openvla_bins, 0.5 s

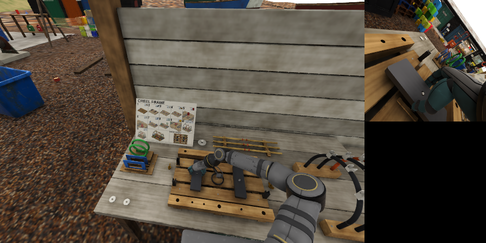R 81 291 820, -1 73 69, -100 -8 6, 48, tips 11 8 104, 12 69 105, 1 69 105. Base. Camera 812, 0 -76 -65

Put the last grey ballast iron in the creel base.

128 136 134 128 128 128 103 128 128 127 128 127 127 128 128 128 128 128 128
